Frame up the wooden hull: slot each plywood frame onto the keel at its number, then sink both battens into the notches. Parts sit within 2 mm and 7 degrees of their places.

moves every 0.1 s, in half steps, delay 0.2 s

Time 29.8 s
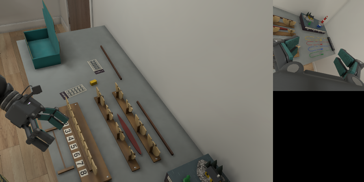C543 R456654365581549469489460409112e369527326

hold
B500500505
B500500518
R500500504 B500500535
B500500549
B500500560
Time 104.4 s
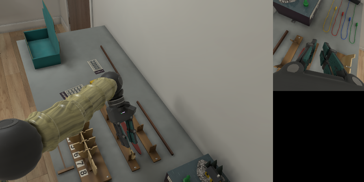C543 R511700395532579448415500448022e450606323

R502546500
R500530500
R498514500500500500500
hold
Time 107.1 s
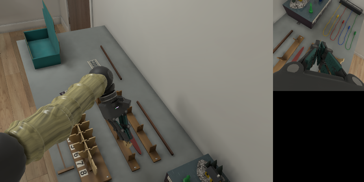C543 R505689392543579456429500429003e445603310

R467500487500462500500
R467500487498462500500
R467498487500464500500
R467498487500464500500
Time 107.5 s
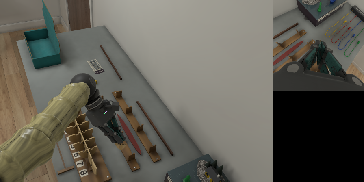C543 R498689389553579470452499412003e439607295

R467500487500462500500
R467500487500462500500
R466500485500462500500
R467500487500462500500
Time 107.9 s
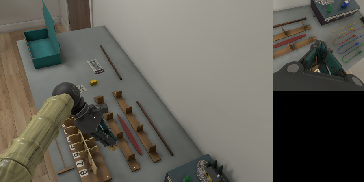C543 R491689386560579487479499402003e432616279

R467500487500464500500
R464500485500464502500
R465500487500462500500
R467500487500462500500
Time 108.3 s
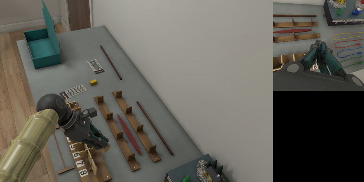C543 R483689383561579504508499400003e422632264

R471504489500468500500
R473508491500472500500
R483514494500480500500
R490516497500490500500
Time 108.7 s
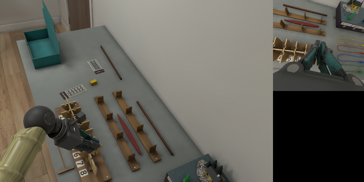C543 R476689380557580521535500406003e410654253

R496512500
hold
hold
R498498500
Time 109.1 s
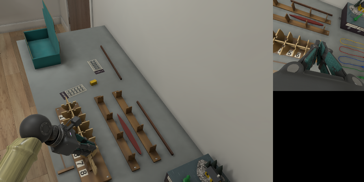C543 R474692379555580527544500410003e405662251

hold
R498500500500498500500
hold
hold
R500498502
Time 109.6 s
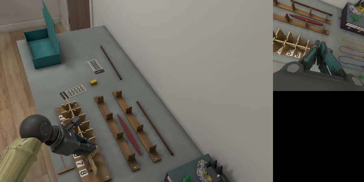C543 R473692379554580527544500410003e405663251

hold
hold
hold
R498510500
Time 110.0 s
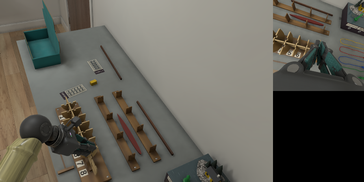C543 R474692379554580527544500410003e405663251

R500524500
R500534500
R500538500
R498540502
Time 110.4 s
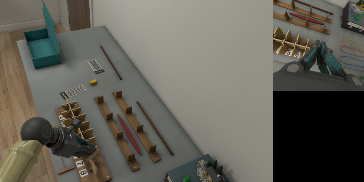C543 R474696379554580527544500410003e404663250

R498540502498500500500
R500534500
R500526500500500502516
R498512500
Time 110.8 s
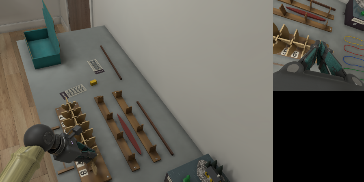C543 R473705379554580526544499410003e404663250

hold
hold
hold
hold
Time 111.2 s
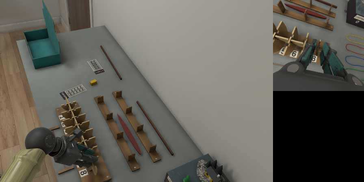C543 R473707379554580527544500410022e404664250

R500480502
R501460508500498500504
R507452535496490500500
R514454563490482503500
R516470579488476503500
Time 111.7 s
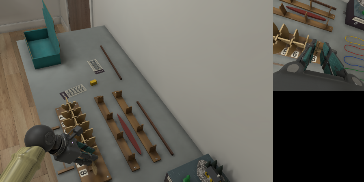C543 R474703380553580527545500411026e404663250

R514488581488474503500e573378567
R514498581488474505500e570394578
R516502585488472505500e567400590
R519502591488470505500e562402596
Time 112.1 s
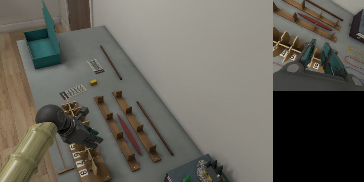C543 R477697395547583528559494419026e421636262

R518502601488468505500e561410611
R518502605486468505500e558418619
R520504605484466506500e552434624
R520504605486466505500
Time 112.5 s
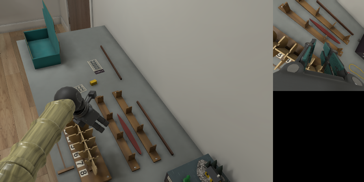C543 R481697415537588530575490435026e435614285

R520502605486466505500
R520502605486466505500
R520502605486466505500
R522502602486466505500
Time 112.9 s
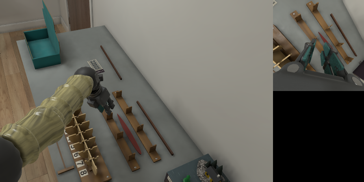C543 R486699438526593527590488458026e446601313

R522502602486466503500
R520504603486466503500
R520502605486468505500
R522502604484468506500
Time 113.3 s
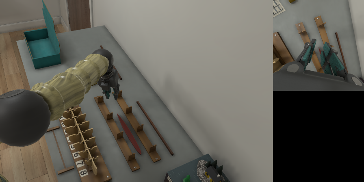C543 R491699460515597522598489484026e452600340

R522504602484466504500
R520506603486466503500
R520508603486468503500
R522512600486468503500
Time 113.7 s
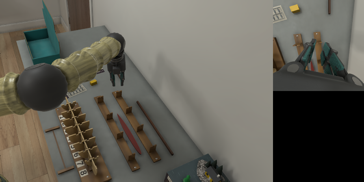C543 R496700484505599512599493511026e454606368

R519520591488472503500
R515526573490476501500
R510526543494484499500
R506524518498494498500
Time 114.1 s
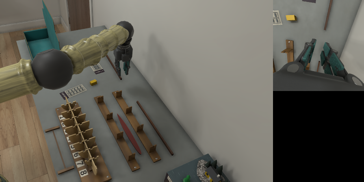C543 R500703506499600503594500535026e451617398

R504514502
R502504500
R498498502
R498498500
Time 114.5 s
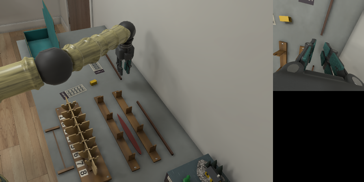C543 R501708512498600500591502541026e448623408

hold
hold
hold
hold
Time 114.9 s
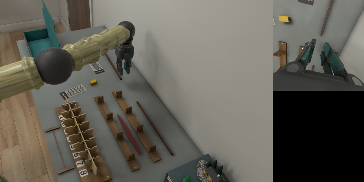C543 R501708512499600500591501541026e448623408

R495508511
R490518525
R484534542
R479548552498498498500
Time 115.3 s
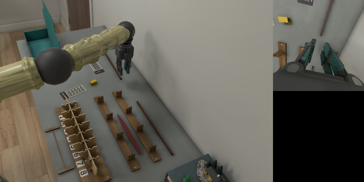C543 R501709513499600500591501541026e448623408

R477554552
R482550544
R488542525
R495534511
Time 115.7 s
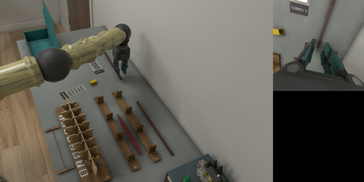C543 R497720524499600499591501542026e444631420

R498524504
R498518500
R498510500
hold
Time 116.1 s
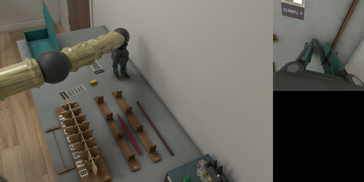C543 R496727526499600499591501542026e441637424

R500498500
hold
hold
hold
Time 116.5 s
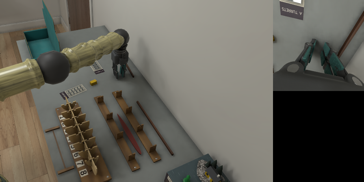C543 R496727526499600499591501542026e441638424

R500484500
R500464500500500500494
R504438498502502498500
R513426491502502496500
R540434478505504487500
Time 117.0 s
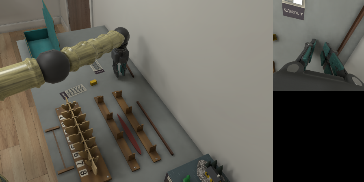C543 R496724526499600499591501542021e442636424

R563458466508506481500
R567476461510506481500
R557484466508506483500
R538490478505504489500
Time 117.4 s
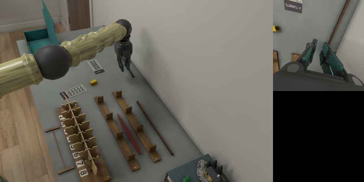C543 R504711522508600503592491539020e445626416

R521492488503502494500
R510496495
R504498498500500498500
hold
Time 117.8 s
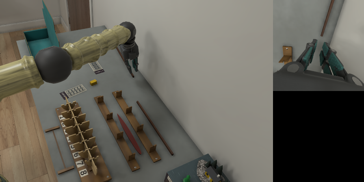C543 R513708517518598508592481535020e448623409

hold
hold
hold
hold
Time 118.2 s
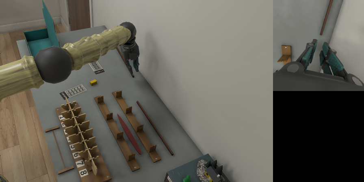C543 R514708516518598507591480536020e448623409

R497508512
R495518527
R491536547
R490548559
R489554557500500498500
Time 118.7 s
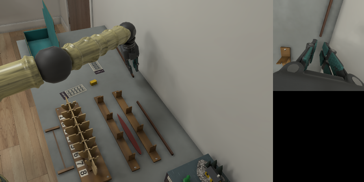C543 R513710519518598507591481536020e446625412

R493550547
R499542530
R504534516
R505526506
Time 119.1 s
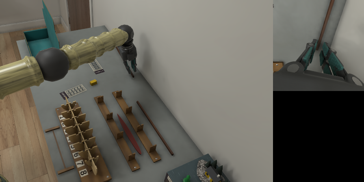C543 R511721531518598507591481536020e440637426

R502520502
R498510502
hold
R502498498
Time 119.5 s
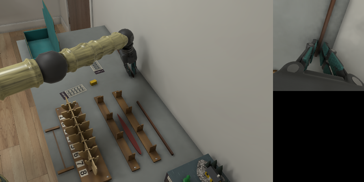C543 R512727533518598507591480536020e437643431

R502498498
hold
hold
R498498500500500500480
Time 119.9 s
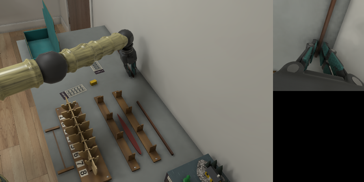C543 R512728533519598507591480536020e438643430

hold
R500500500
hold
hold
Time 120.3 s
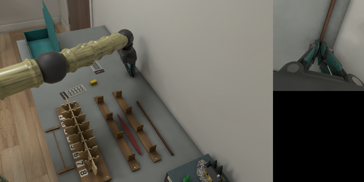C543 R512727533519598507591480536008e438643430

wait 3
R489486495
R477468488e519446466
R465444471
R457432454498500502500
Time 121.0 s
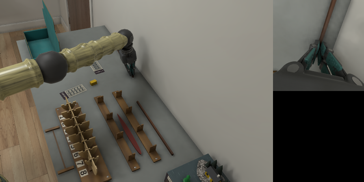C543 R511727533519598507591480536008e438641429

R461436433499498506500
R470444419497498508500
R477452408497498510500
R479456406497496510500
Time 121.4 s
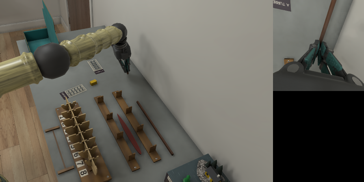C543 R503714523519598507591480536008e446623414

R481460403495496511500
R482462401495498509500
R482468399497498508500
R482472397497498508500
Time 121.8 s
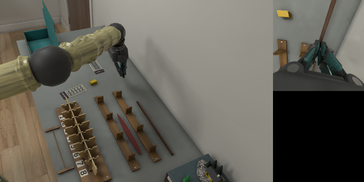C543 R498704502513599505591486539008e451611392

R482478395497498508500
R482482395497498506500e501474403
R482488395496498504500
R482492395496498504500
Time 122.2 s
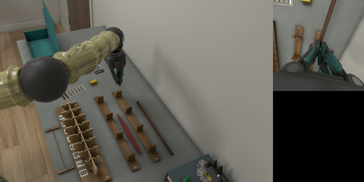C543 R494698480508600504591491541008e454604369

R482496395
R482498395498500504500
R482500395496500504500
R482500395496498504500
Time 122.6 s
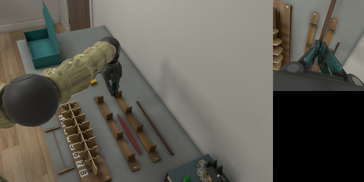C543 R490696457506600503591494542008e453600347

R482500393
R484500393
R484500393498500504500
R482500395
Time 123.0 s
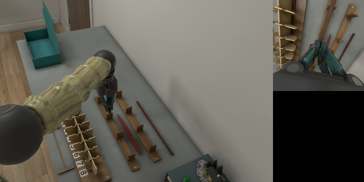C543 R486696434504600502590496543008e449601324

R482500395496498502500
R484500399496498502500
R486502413
R487504429
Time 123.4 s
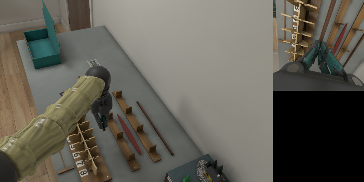C543 R482696411502600501590498544008e442607301

R490504443498500502500
R493506452
R494510458498500502500
R495514464
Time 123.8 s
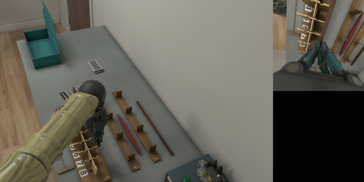C543 R479697395501600501590499544008e435614285

R495518474
R497520486
R498512496
hold
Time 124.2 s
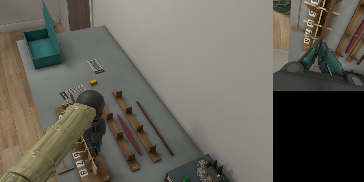C543 R478700387500600500590500544008e432620278

hold
hold
hold
hold
hold
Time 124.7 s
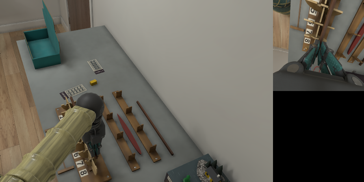C543 R477702386500600500590500544008e432620278

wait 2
R500504498502500496500
R500506498503498492500
R498508498503498492500
R498510498501500494500
R498510500
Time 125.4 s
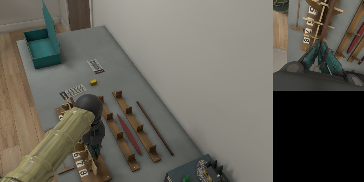C543 R478703386503600501589497545007e431621276

R500508500500500498510
R500506500
R498502500
hold
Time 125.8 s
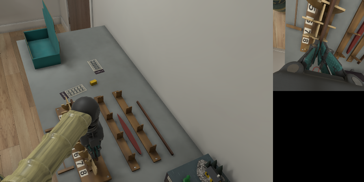C543 R478705386506600502589494545011e430623275

hold
hold
R498480502
R501460508502500500509
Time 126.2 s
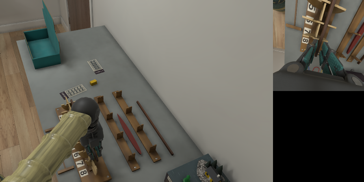C543 R478705386506600502589494545018e430623275

R515448533503500494500
R530448559506500483500e520464536
R542464582508500477500e529460553
R547484592510500477500
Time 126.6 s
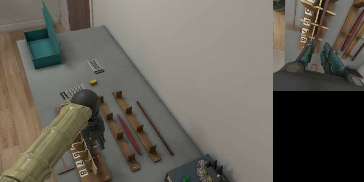C543 R480697390510599504589489544027e431620277

R550496598510500477500
R550498598510500479500
R548498598508500483500
R548500598507500487500
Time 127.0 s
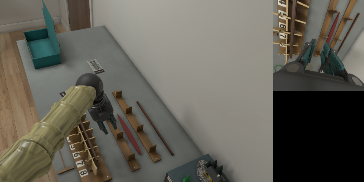C543 R491694410526596510586472543027e438611291

R549504596
R549506596e534488601
R547508596499500506500e533496607
R547510596495500513500e532502618
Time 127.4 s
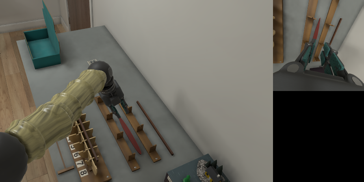C543 R502694431533594513584465542027e446603312

R547512596494500519500
R547516594490500523500
R547522592488500525500
R543528588489500527500
